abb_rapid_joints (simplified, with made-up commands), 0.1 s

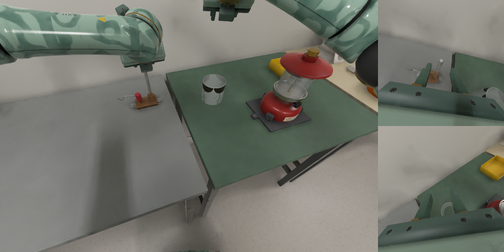R joints 109 21 -73 81 78 -105 -83, 723 -123 311, 78 -11 -62, -15 -99 -1, 43. L joints 119 22 -105 94 81 -95 -56, 681 123 199, 74 22 -64, 29 -96 1, 46. Torso joints 212. Base. Camera 199 -3 459, 63 -3 -78, -4 -100 0
T_ROB_R: MoveAbsJ [109.4,20.6,-73.4,81.3,77.6,-105.3,-83.0], v10, fine, tool0;
T_ROB_R: g_MoveTo 42.8;
T_ROB_L: MoveAbsJ [119.0,22.2,-105.5,94.1,81.0,-95.5,-55.6], v10, fine, tool0;
T_ROB_L: g_MoveTo 45.8;
Set_torso [211.8];
Set_base [0.0,0.0,0.0];

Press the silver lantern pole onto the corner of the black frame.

T_ROB_R: MoveAbsJ [109.4,20.6,-73.3,81.4,77.7,-105.3,-83.0], v10, fine, tool0;
T_ROB_L: MoveAbsJ [116.3,21.8,-106.1,91.2,77.6,-92.8,-57.6], v150, fine, tool0;
Set_base [0.1,-0.1,0.0];
